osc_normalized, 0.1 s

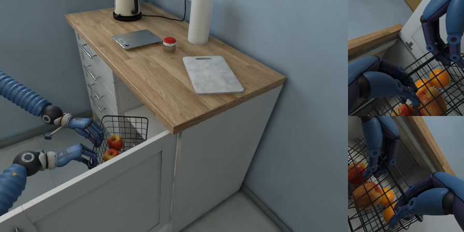R 473 492 136, 50 30 -81, 58 58 57, 8, tips 16 17 145, 21 44 142, 6 38 139, -10 41 138. L 449 599 129, 65 -13 -75, -76 -5 -65, 4, tips 15 -27 144, 23 -47 141, 6 -44 140, -11 -43 137. Camera 863 -65 940, -10 75 -66, 98 17 5

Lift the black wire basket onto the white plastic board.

[0.000, 0.000, 0.000, 0.000, 0.000, 0.000, 1.00, 0.000, 0.000, 0.000, 0.000, 0.000, 0.000, 0.000, 0.000, 0.000, 0.000, 0.000, 0.000, 0.000, 0.000, 0.000, 0.000, 0.000, 0.000, 1.00, 0.000, 0.000, 0.000, 0.000, 0.000, 0.000, 0.000, 0.000, 0.000, 0.000, 0.000, 0.000]
